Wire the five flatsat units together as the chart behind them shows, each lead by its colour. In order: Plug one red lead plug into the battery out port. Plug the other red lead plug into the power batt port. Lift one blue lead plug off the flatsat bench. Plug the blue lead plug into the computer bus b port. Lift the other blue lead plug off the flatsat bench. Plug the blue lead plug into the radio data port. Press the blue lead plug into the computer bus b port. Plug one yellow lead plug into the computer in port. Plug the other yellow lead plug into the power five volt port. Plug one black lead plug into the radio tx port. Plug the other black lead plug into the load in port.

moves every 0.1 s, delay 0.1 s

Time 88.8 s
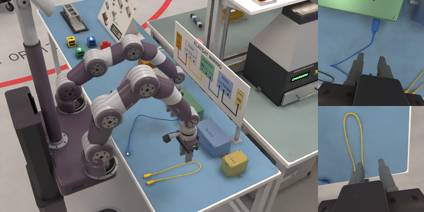C542 R531796497500600500546500411032e489685483 L517812581491600496547500412032e472707571

L467473483
L476480488
L486489493
L494496497
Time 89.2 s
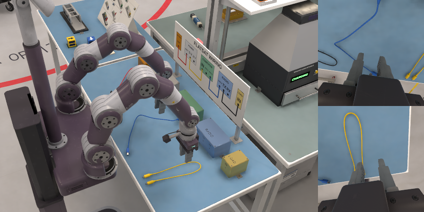C542 R531796497500600500546500411032e489685483 L503800574491600496547500412032e461693567

L498499499
hold
hold
B498505500
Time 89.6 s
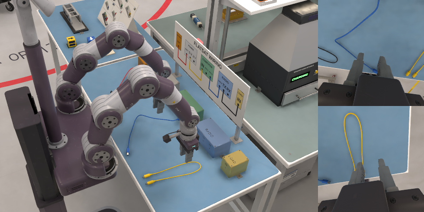C542 R531796498500600500546500411032e489685483 L502800573490599495547500412032e460692566

B493516500
B487528500
B485532499
B488526499
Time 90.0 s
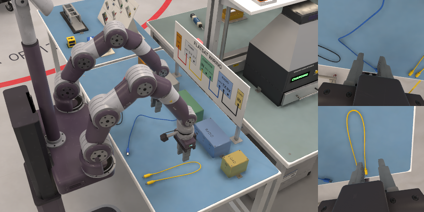C542 R527797501499600500546500411032e484684488 L497800577490599496547501412032e455692571

B495513500
hold
hold
hold
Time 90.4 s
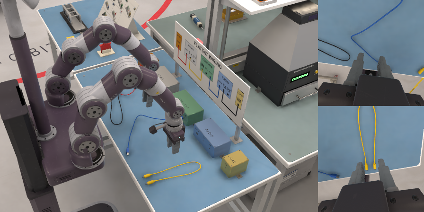C542 R519796507500600499546499411032e478685492 L490799583491599495547500412032e450692575

hold
hold
hold
hold
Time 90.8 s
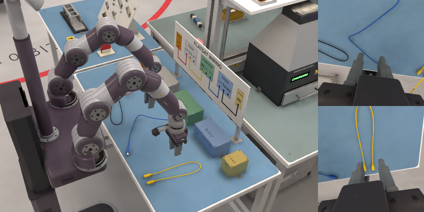C542 R520796506500600500546500411032e478685492 L491800582490599495547500412032e450692575

hold
hold
R494499492 L496501494500506500500
R489499482 L492504488500514499505
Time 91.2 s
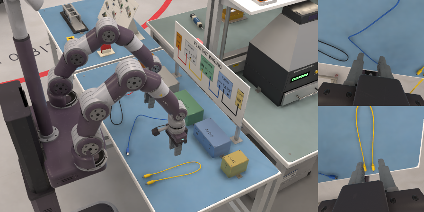C542 R521796506500600500546500411032e478685492 L491800582490599495547501412032e450692575

R483499469 L488508478501525498500
R480500460 L485512469501535498508
R482500464 L482514464500541498500
R488500475499499500500 L482515463500543497504
